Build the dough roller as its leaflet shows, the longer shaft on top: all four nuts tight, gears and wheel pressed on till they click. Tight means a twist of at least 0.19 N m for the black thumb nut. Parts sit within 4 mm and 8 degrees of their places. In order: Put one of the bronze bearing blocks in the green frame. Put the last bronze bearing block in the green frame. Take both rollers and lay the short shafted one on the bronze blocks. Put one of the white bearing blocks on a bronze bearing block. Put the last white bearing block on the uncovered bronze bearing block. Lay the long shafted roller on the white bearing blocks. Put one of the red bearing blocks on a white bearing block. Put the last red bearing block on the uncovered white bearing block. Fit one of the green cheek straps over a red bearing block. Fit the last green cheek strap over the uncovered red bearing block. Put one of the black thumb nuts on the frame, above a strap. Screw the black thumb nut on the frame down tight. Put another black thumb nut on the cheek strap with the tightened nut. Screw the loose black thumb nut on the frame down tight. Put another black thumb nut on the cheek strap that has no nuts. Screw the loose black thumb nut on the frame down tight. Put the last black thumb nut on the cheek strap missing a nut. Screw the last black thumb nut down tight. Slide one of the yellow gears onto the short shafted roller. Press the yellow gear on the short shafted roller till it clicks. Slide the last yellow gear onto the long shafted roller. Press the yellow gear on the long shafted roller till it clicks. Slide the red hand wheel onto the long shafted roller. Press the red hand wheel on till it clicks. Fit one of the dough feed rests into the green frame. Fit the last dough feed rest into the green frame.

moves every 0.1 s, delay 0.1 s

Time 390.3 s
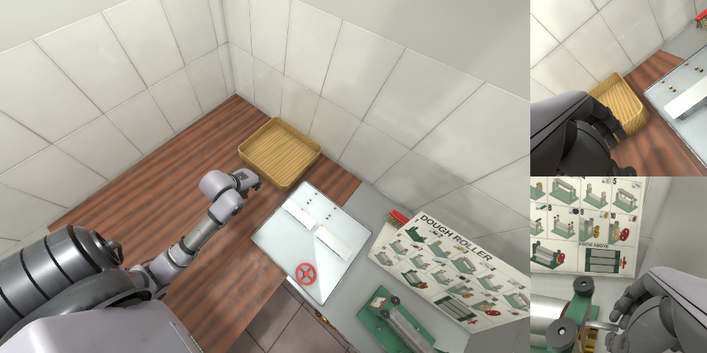C563 R645708187474591532588509547012t516535623i522562625m505562624r489540565l473537559e568627135 L489681331500600500432500427033t515477624i523429626m505429626r489460566l473463559e424653252 E543563

R496500505
R494501507499500499500
R493501508
R493501508
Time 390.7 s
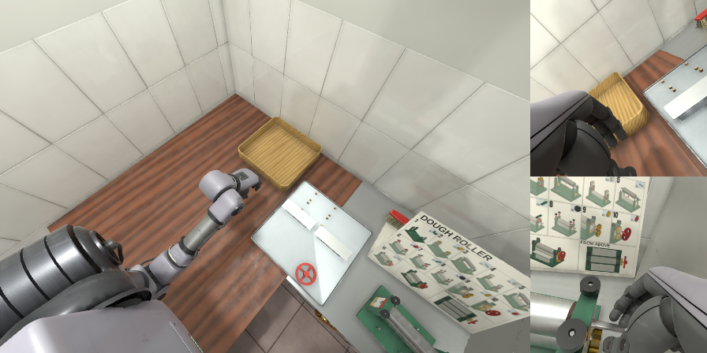C563 R644709189476593529588508546019t515530625i522564625m505564625r489540566l473537560e566628134 L489681331500600500432500427033t515477624i523429626m505429626r489460566l473463559e425653252 E543563

R495501506
R496502505
R497502504
R498501503
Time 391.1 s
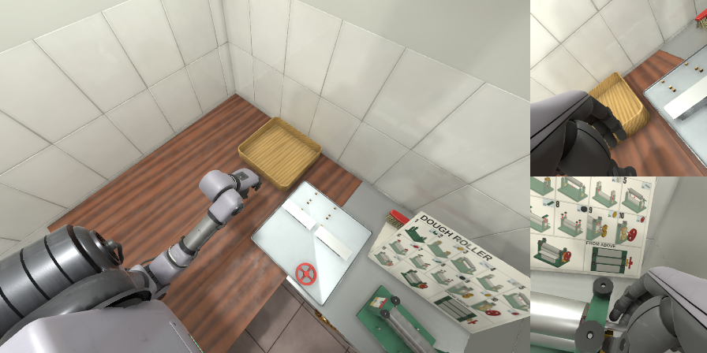C563 R641709192476593529588508546019t515530625i522564625m505564625r489540566l473537560e564630135 L489681331500600500432500427033t515477624i523429626m505429626r489460566l473463559e425653252 E543563

hold
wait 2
R498501502
hold
R497501503t501500500
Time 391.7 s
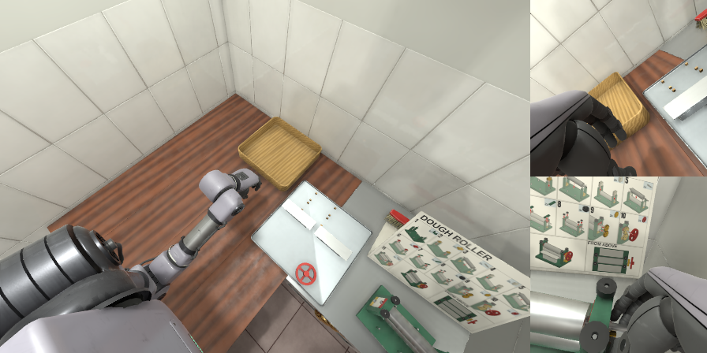C563 R641709193476593529588508547019t514530625i522564625m505564625r489540566l473537560e563630135 L489681331500600500432500427033t515477624i523429626m505429626r489460566l473463559e424653252 E543563

R497502504
Rt502500500
Rt502499500
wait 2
R499501500t503500500
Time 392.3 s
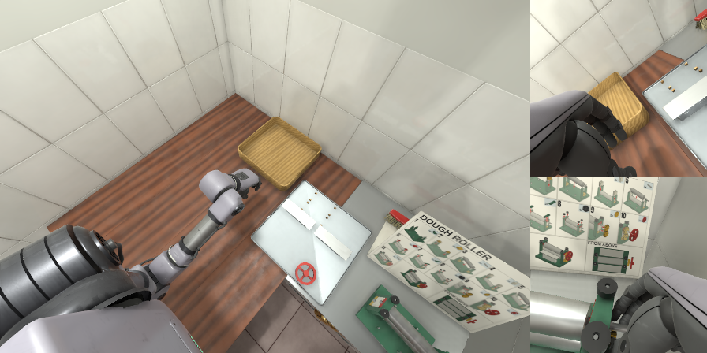C563 R641709193477593528588508546019t514530624i522564625m505564625r489540566l473537560e563630135 L489681331500600500432500427033t515477624i523429626m505429626r489460566l473463559e424653252 E543563

R502500497
R508497491
R512493486499500499500
R511484486497500497500t499500500
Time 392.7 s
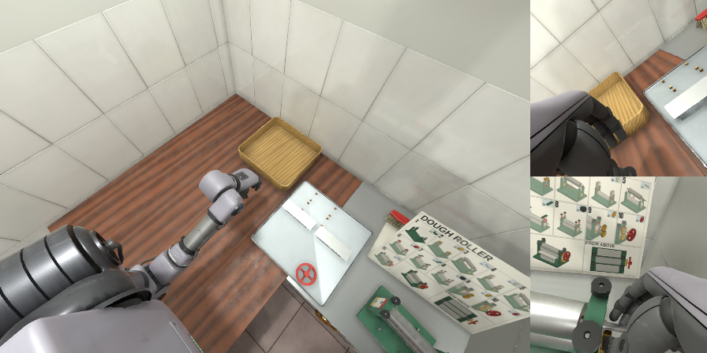C563 R643709190476593529588508546019t517530624i522564625m505564625r489540566l473537560e565629135 L488681331500600500432500427033t515477624i523429626m505429626r489460566l473463559e425653252 E543563

R507477491495500496500
R504477496495500496500
R502482499496500497500t499500500
R500490500
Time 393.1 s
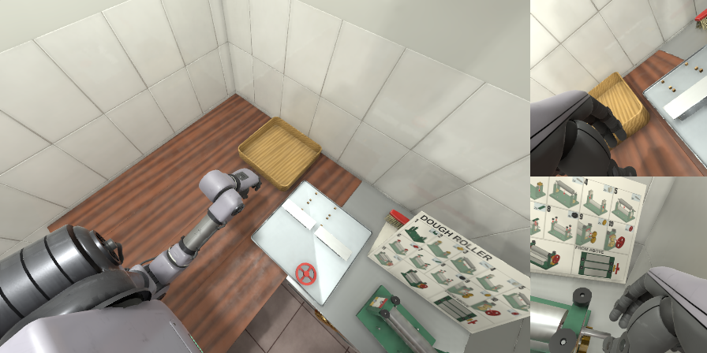C563 R646700187482596523589506546019t516530624i522564625m505564625r489540566l473537560e566623129 L489681331500600500432500427033t515477624i523429626m505429626r489460566l473463559e424653252 E543563

hold
R499500500500500500500
hold
hold
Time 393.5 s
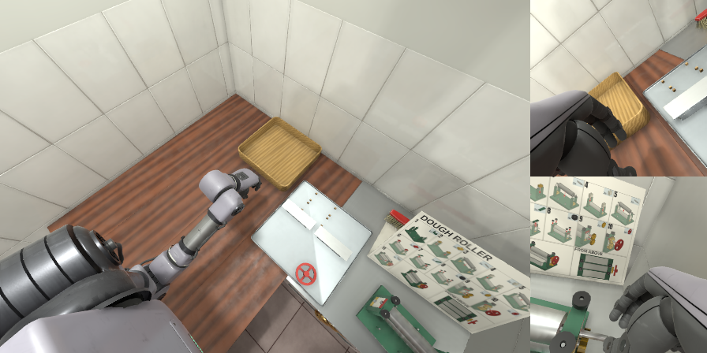C563 R646698187482596521589506546019t515530624i522564625m505564625r489540566l473537560e567621127 L488681331500600500432500427033t515477624i523429626m505429626r489460566l473463559e424653252 E543563

R497501498499505499500t500498500i500502500m500502500
R494501496497510498500t500494500i500505500m500505500
R491502495496512498500t500491500i501508500m500509500
R491502495496513498500t500489500i501510500m500511500
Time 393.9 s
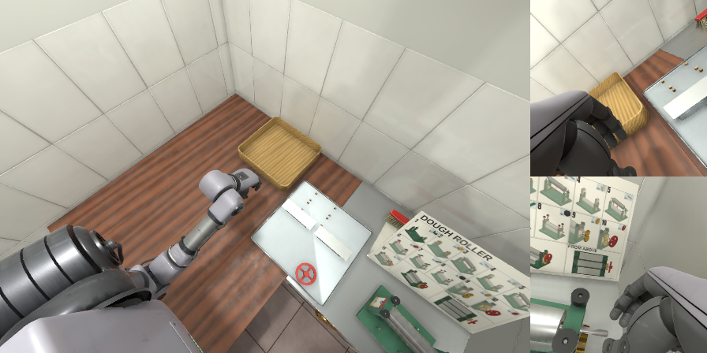C563 R644699185486597520593506537026t515527624i522567625m505567625r489540566l473537560e564621126 L488681331500600500432500427033t515477624i523429626m505429626r489460566l473463559e425653252 E543563

R491503495497513498500t500489500i501511500m500511500
R490505494497513498500t500491500i501509500m500508500
R489514494496514497500
R490524494496515497500i500502500
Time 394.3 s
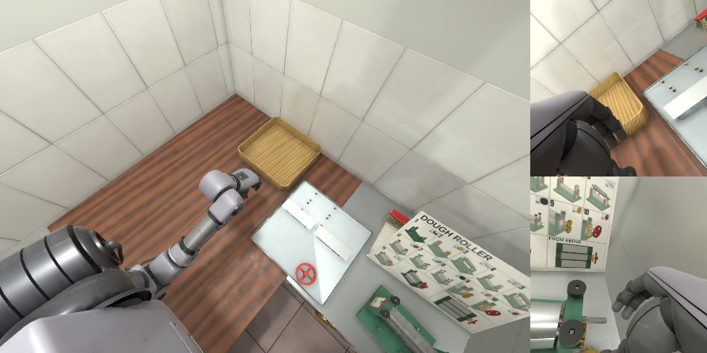C563 R641700183493598517598504518050t515514624i523580625m505579625r489540566l473537560e558624124 L489681331500600500432500427033t515477624i523429626m505429626r489460566l473463559e424653252 E543563

R493526497497511498500
R497521499498505499500
R499512499
R499504500
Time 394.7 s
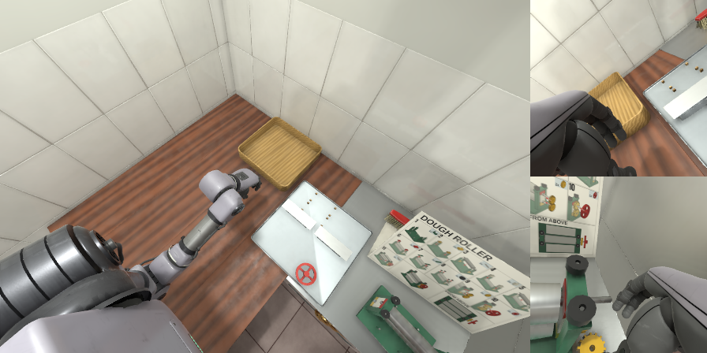C563 R638710181497599514600502504053t515513624i524581625m505580625r489540566l473537560e550634131 L489681331500600500432500427033t515477624i523429626m505429626r489460566l473463559e425653252 E543563

hold
R500500500
R500502500
R500509500
R500519500
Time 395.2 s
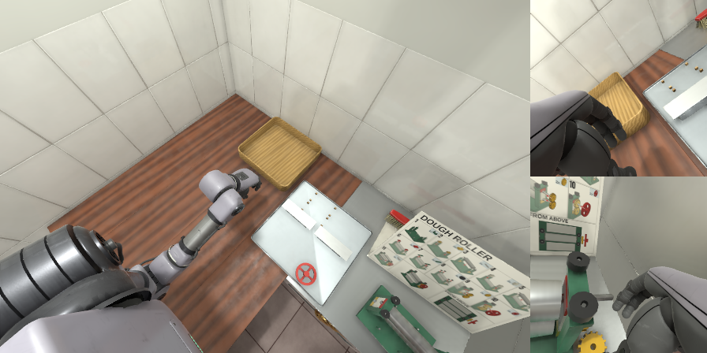C563 R638711181497599513600502504053t515513624i524581625m505580625r489540566l473537560e549635132 L489681331500600500432500427033t515477624i523429626m505429626r489460566l473463559e425653252 E543563

R501530500
R501538500
R500536500500501499500
R499528500
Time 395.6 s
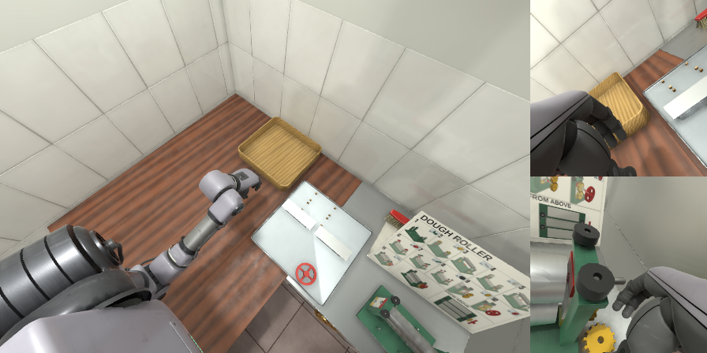C563 R638723181497599514600502505053t515513624i524581625m505580625r489540566l473537560e548641141 L489681331500600500432500427033t515477624i523429626m505429626r489460566l473463559e425653252 E543563

R500517500
R500508500
R500503499
hold
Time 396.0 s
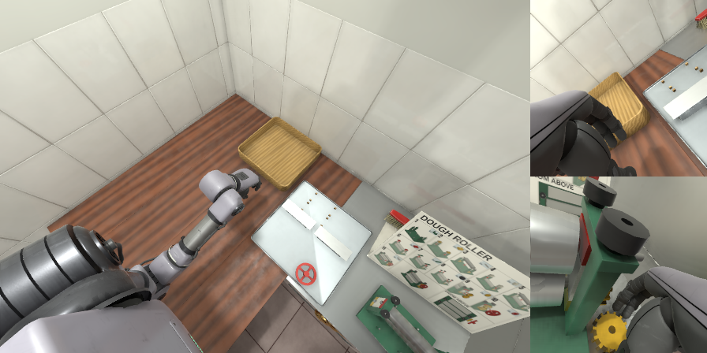C563 R638731181498599514600501504052t515513624i524581625m505579625r489540566l473537560e548644147 L489681331500600500432500427033t515477624i523429626m505429626r489460566l473463559e425653252 E543563

Rm500502501
R499502499500500501500
Rm500503501
hold
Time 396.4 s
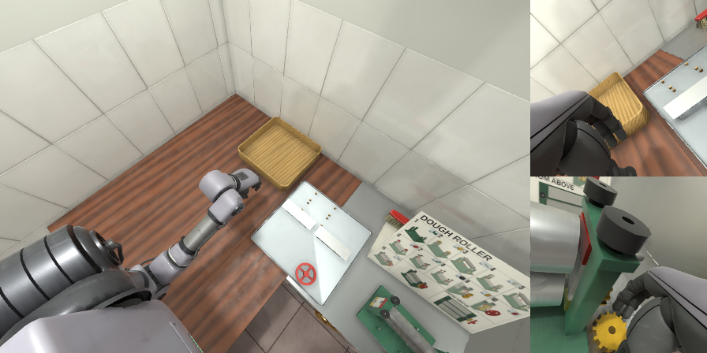C563 R638731181498599514600501504052t515513624i524581625m505579625r489540566l473537560e548645148 L489681331500600500432500427033t515477624i523429626m505429626r489460566l473463559e424653252 E543563

Rt500502500i500498500m500500501
Rt500506500i500495500m500496501
hold
Rt500505500i500495500m500496500
Rt500504500i500495500m500495500
Rt500501500i500499500m500498500
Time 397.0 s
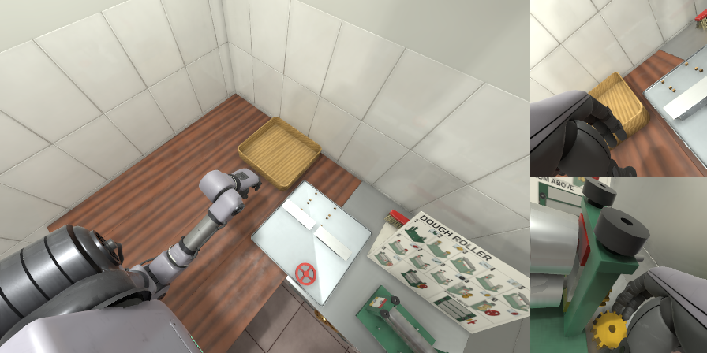C563 R639731181499599514600501504043t515518624i523576625m505577625r489540566l473537560e548644148 L489681331500600500432500427033t515477624i523429626m505429626r489460566l473463559e424653252 E543563

Rt501510498i500495499m500496499r500500499l500500499
Rt502522495i499489498m500492498r500500497l500500497
Rt503530491i499484496m500487496
Ri499483496m500490497r500500497
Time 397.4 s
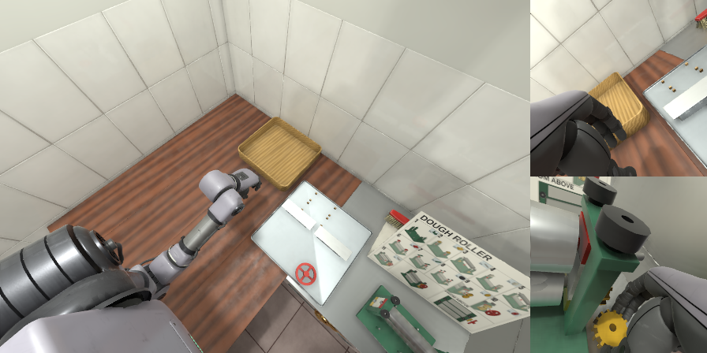C563 R638731181498599514600501504037t515521624i523575625m505573624r489540565l473537559e548645148 L489681331500600500432500427033t515477624i523429626m505429626r489460566l473463559e424653252 E543563

Rt503528492i498481496m500488497r500500497l500500498
Rt503526492i499482496m500489497l500500498
Rt503524493i499484496m500491498r500500497l500500498
Rt503520495i499488498m500494499r500501497l500500498
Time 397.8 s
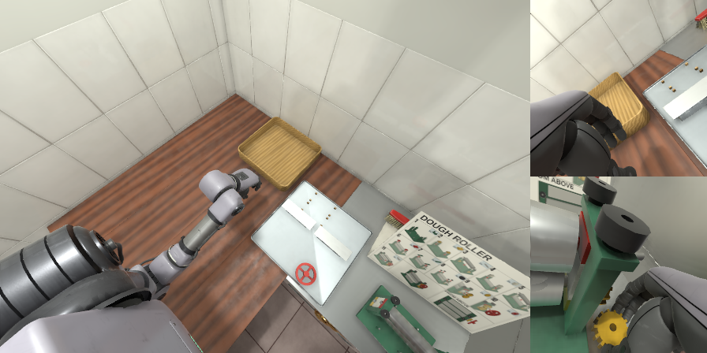C563 R638731181498599514600501504036t514522624i523574625m505571624r489540561l473537555e548644148 L489681331500600500432500427033t515477624i523429626m505429626r489460566l473463559e424653252 E543563

Rt503516496i499490498m500495499l500501498
R499499500t502513498i499491499m500497500r500501497l500501498
R499495500t502511498i499492499m500498500r500501498l500501498
R500485500t501508499i499493499m500499500r500501498l500501498
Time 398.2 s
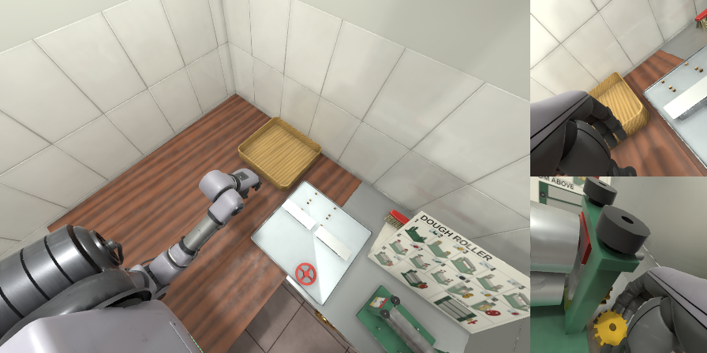C563 R638731181498599514600502504037t515521624i523575626m505572625r488541557l473538553e548644147 L488681331500600500432500427033t515477624i523429626m505429626r489460566l473463559e424653252 E543563

R500475499t501506499i500494499m500499500r500501499
R500466499i499493499l500501499
R500458500t501508499l500501500
R501452500t501509499i499492499l500501500
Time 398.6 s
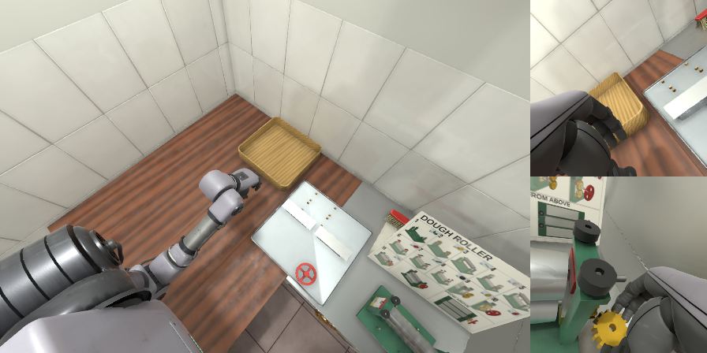C563 R638719181498599513600502504038t515521624i523575626m505572625r488542556l472539551e547641139 L488681331500600500432500427033t515477624i523429626m505429626r489460566l473463559e425653252 E543563

R500452500t502511498i499491498m500497499
R497454502500498500500t502513498
R494460505500496500500r500501500
R485470512501492501500
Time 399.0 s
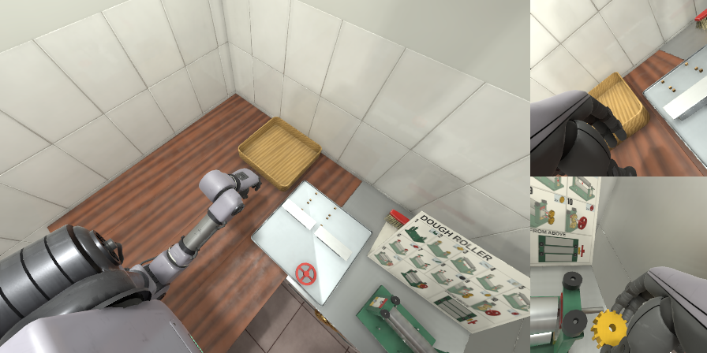C563 R637699182498599513600501506037t515521624i523574625m505572625r488542556l472540551e552628125 L489681331500600500432500427033t515477624i523429626m505429626r489460566l473463559e424653252 E543563

R477482519501488501500
R468491525500484501500
R464498528500481500500
R463500530500480500500t501510498m500498500l500500499
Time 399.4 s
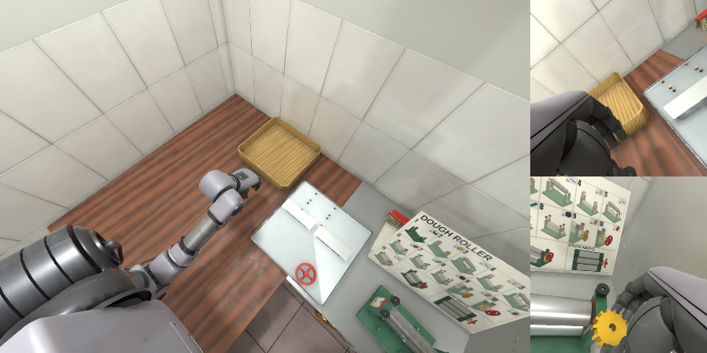C563 R626692190495599512597502525037t515521624i523574625m505572625r488543556l472540551e553621118 L489681331500600500432500427033t515477624i523429626m505429626r489460566l473463559e424653252 E543563

R462500531500480501500t501508498i499492499m500499500
R462500531501480501500t501510498m500498500
R462500529501480501500t501511498
R462500530500480500500t502514497i499490498m500496499
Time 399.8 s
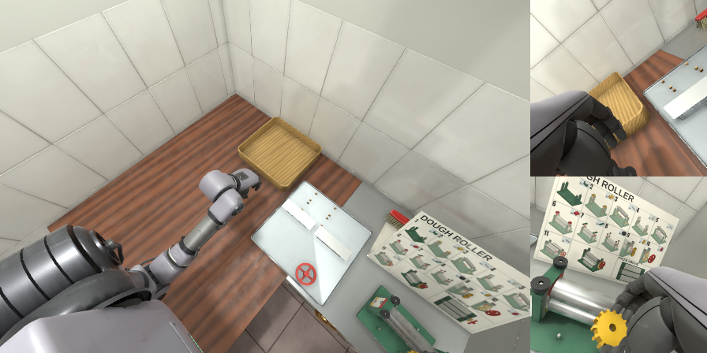C563 R609692203491599511585502553037t515521624i523574626m505572625r488543556l472540550e543629121 L489681331500600500432500427033t515477624i523429626m505429626r489460566l473463559e425653252 E543563

R462500530500480500500
R462500530500480501500t502512498
R463500530500480501500t502513498
R464502529500481501500
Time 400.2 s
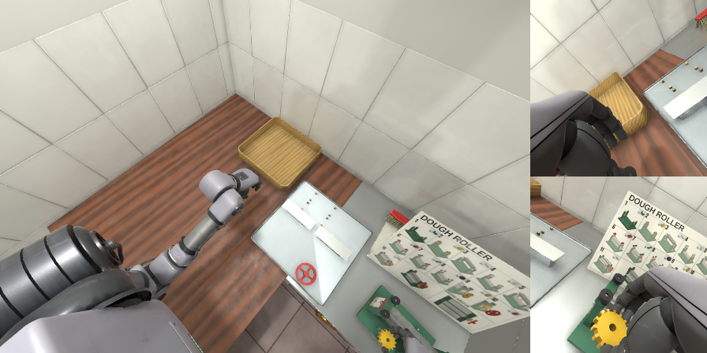C563 R593692216489599507566502575037t515521624i523574625m505572625r488543556l472540550e531639131 L489681331500600500432500427033t515477624i523429626m505429626r489460566l473463559e425653252 E543563

R465505528500482501500
R472513522500485501500
R480524516501489501500t501512498i499491499
R490535507500494500500t501510499i499492499m500498500
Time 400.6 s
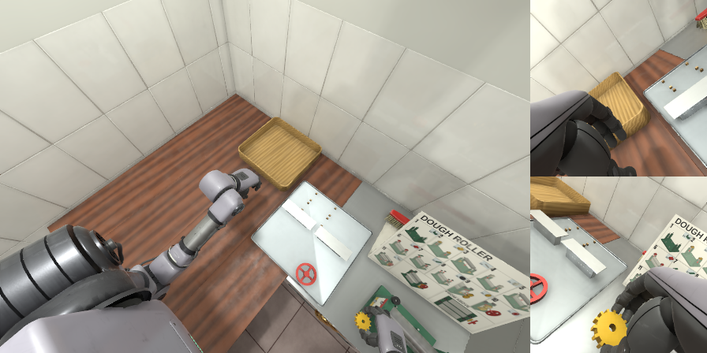C563 R579696227486599504545502589037t515521624i523574625m505572625r488543556l472540550e518648146 L488681331500600500432500427033t515477624i523429626m505429626r489460566l473463559e425653251 E543563

R496543502500498500500t501508499i499493499m500499500
R499546500l500500501
R500541500
R501532500t501507499i500494499m500499500r500499501
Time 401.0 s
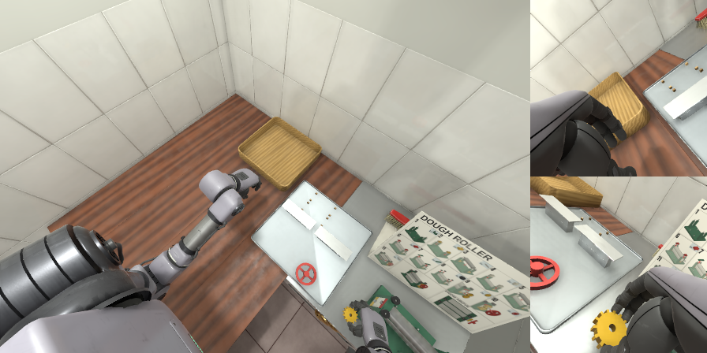C563 R577714228486599504542502591038t515520625i523574626m505572625r488543556l472540551e514650153 L489681331500600500432500427033t515477624i523429626m505429626r489460566l473463559e425653252 E543563

R500520500t501506499i500495499l500500501
R500510499t501505499m500500499r500499502l500499502
Rr500499503
Rl500499502
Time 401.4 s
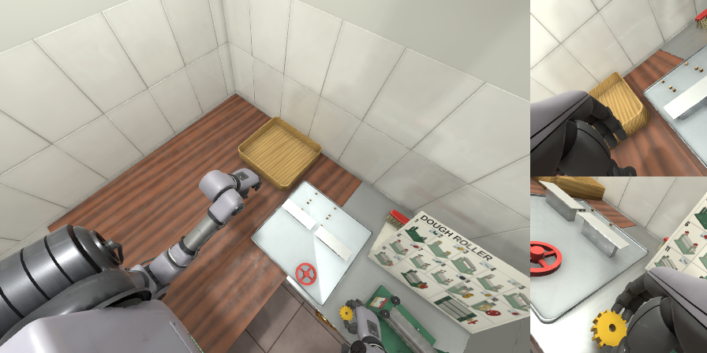C563 R577722228486599504542502591038t515520625i523574626m505572625r488542558l472540552e515651155 L488681331500600500432500427033t515477624i523429626m505429626r489460566l473463559e425653252 E543563

Rt501508499i499493499m500499500
R500500500t502513498i499491499m500497500r500500499l500500499
R500504500t502514497i499491498m500496499r500501498l500501498
R500509500m500496499r500501497
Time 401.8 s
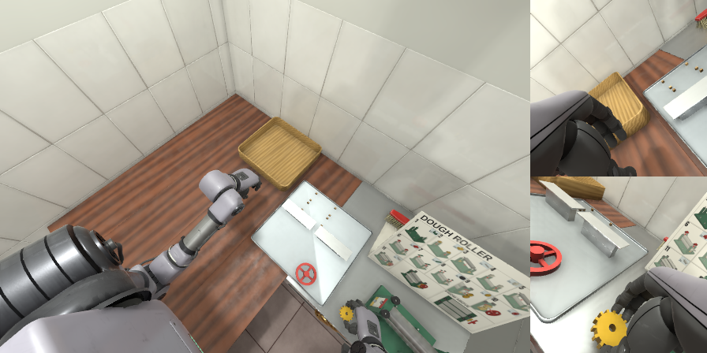C563 R577722228486599504542502591037t515521624i523574626m505572625r488542559l473539553e515651155 L489681331500600500432500427033t515477624i523429626m505429626r489460566l473463559e425653252 E543563

R500514501t501511498i499492499m500497500
R500517500t501510499m500498500l500501499
R500515500
R500512500t501509498
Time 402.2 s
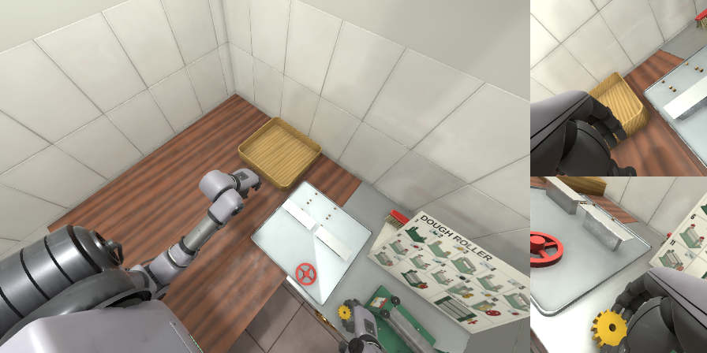C563 R577728228486599504542502591037t515521624i523574626m505572625r488543557l472540551e516651157 L488681331500600500432500427033t515477624i523429626m505429626r489460566l473463559e425653252 E543563

R500509500t501507499i500494499m500499500
R500505500t501505499i500495499m500500499r500500501l500499501
Rm500501500r500499502l500499502
Rt501505499r500499503l500499503
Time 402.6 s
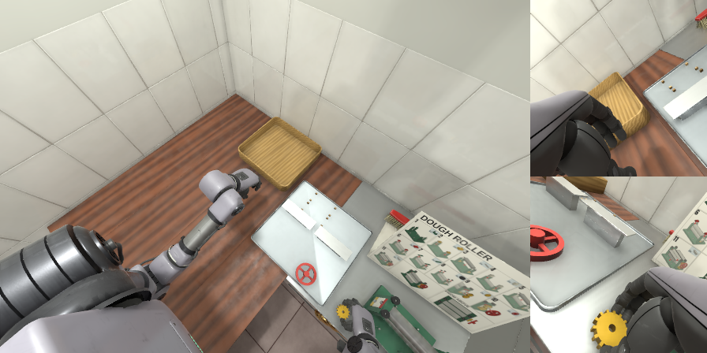C563 R577731229486599505542502591038t515520625i523574626m505571624r488542557l472540552e516652159 L489681331500600500432500427033t515477624i523429626m505429626r489460566l473463559e425653252 E543563

Rt501509499i499493499m500500501l500499502
Rt501514497i499491498m500497500r500501500l500499500
Rt501513498i499492499r500500499l500500499
Rt500504500i500498500m500499500
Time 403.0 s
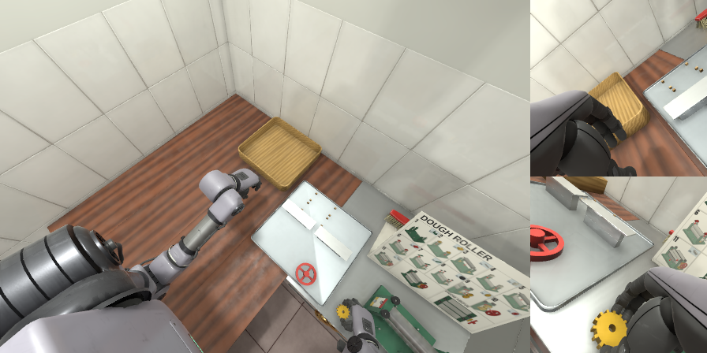C563 R577731229486599505542502591037t515520624i523574626m505571624r488542559l473539553e516652159 L489681331500600500432500427033t515477624i523429626m505429626r489460566l473463559e424653252 E543563

Rt500499500i500501500m500501500r500499500l500501500
Rt500498500
Ri500501500m500502500
Rt501499500i500501500m500502500
R500501499t501497500i500503500m500505500
Rt500494500i501506500m500509501r500500502l500499502
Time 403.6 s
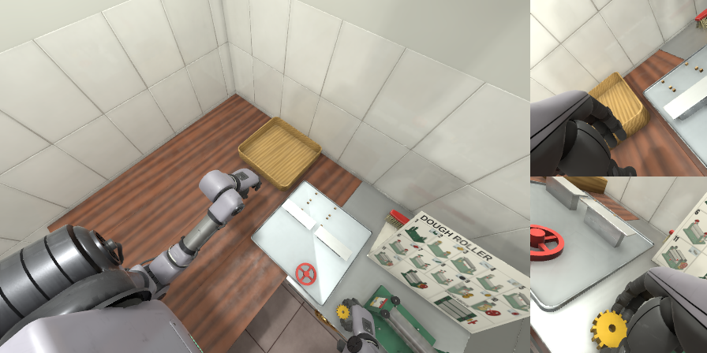C563 R577731229486599505542502591041t515518625i523575626m505572624r488541559l472540553e516652159 L489681331500600500432500427033t515477624i523429626m505429626r489460566l473463559e424653252 E543563

Rt500495500m500511502r500499505l500499504
Rt500497500i500503500m500511502r500499505l500498505
Rm500510502r500499505
Rl500499502
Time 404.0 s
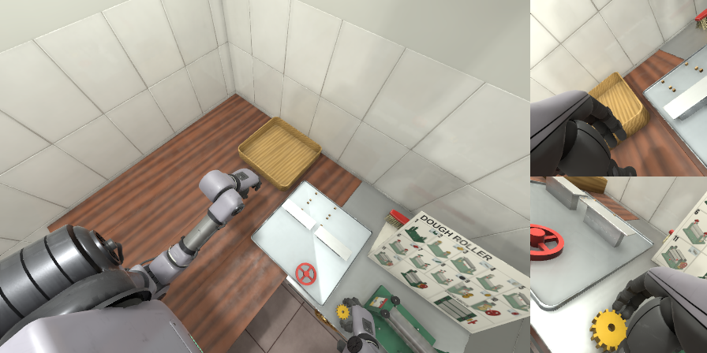C563 R577731228486599504542502591052t515513625i524581626m505579624r489540563l473539557e516652158 L489681331500600500432500427033t515477624i523429626m505429626r489460566l473463559e424653252 E543563

Rm500507502r500500502l500500501
Rl500500501
hold
R499498500t500501500
R499492500
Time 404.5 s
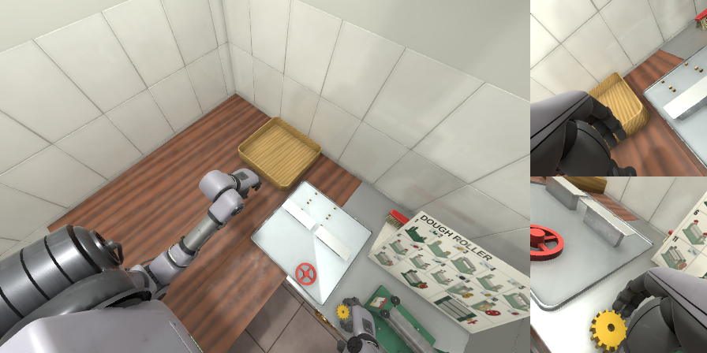C563 R577731228486599505543502590054t515512625i524581626m505583625r489540566l473538559e516652158 L489681331500600500432500427033t515477624i523429626m505429626r489460566l473463559e424653252 E543563

R500481500500499500500m500500501
R501471500500498498500m500495500
R499469500501494493500m500494499
R497473500502489489500
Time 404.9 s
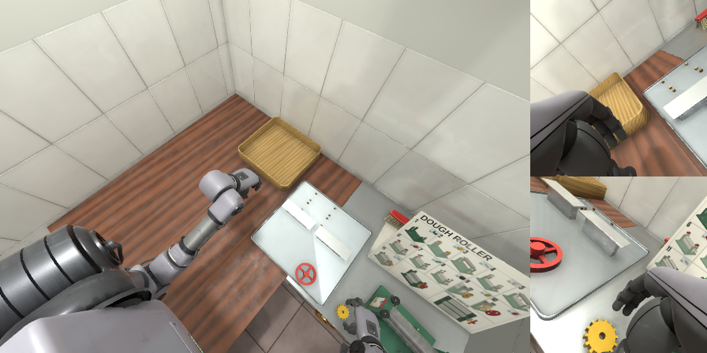C563 R577722228489599504540501592054t515513625i524581626m505584626r489540566l473538559e515651156 L489681331500600500432500427033t515477624i523429626m505429626r489460566l473463559e424653252 E543563

R496480500503483483500
R496488500503479478500
R495494500503478477500
R496495500504478477500
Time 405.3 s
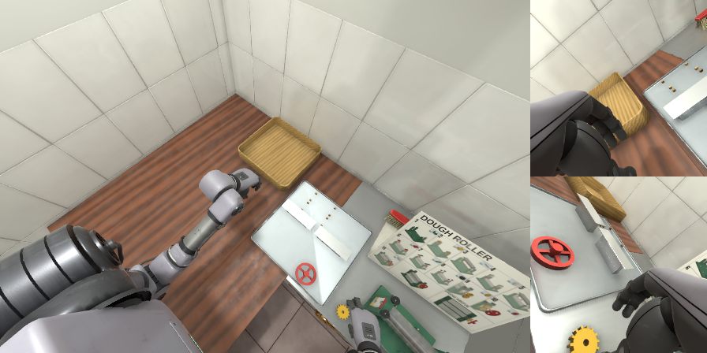C563 R577714228515599509513489599053t515513625i524581626m505581625r489540566l473538559e509649151 L488681331500600500432500427033t515477624i523429626m505429626r489460566l473463559e424653252 E543563

R497495499504477476500
R497495498504477476500
R497496498504478477500
R498497498503480480500
